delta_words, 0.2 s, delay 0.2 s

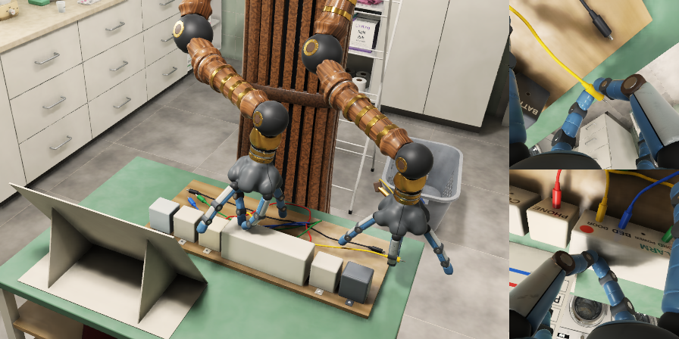R 15 880 1111, -18 98 -11, 56 1 -83, 0, tips 0 -6 179, 125 0 173, 0 9 178, -124 0 173. L 391 935 1061, 2 100 -1, 38 0 92, 6, tips 0 12 178, 131 0 169, 0 -13 178, -131 0 169. Camera 1854, 3 55 84, 100 -5 0

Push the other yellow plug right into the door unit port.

R right 1 down 13 tipaway 0t500507497i500500500m500492496r500500500 L left 31 up 36 away 5 tipnear 2 cw 21 tipright 3 close 6t500474481i490500506m501538470r513500507
